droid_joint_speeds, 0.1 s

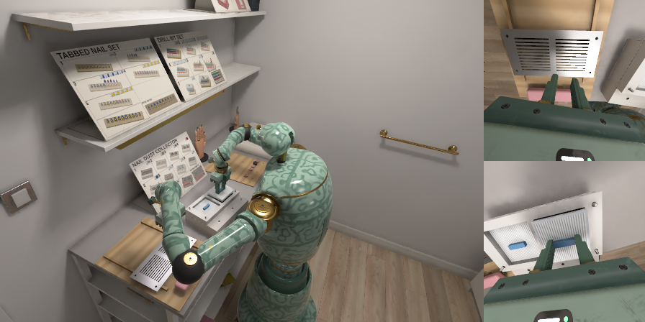R joints 108 15 -88 112 131 -110 141, 404 -6 121, 0 0 -100, -14 -99 0, 39. L joints 108 76 -83 122 139 -124 79, 422 355 148, 0 1 -100, -18 -98 -1, 25. Torso joints 220. Base. Camera -82 894 971, 33 -77 -55, -90 -43 7

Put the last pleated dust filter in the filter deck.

[-0.05, 0.00, -0.02, 0.00, -0.07, 0.02, -0.01, 1.00, 0.00, 0.00, 0.00, 0.00, 0.00, 0.00, 0.00, 0.77, 0.000, 0.000, 0.000, 0.00]
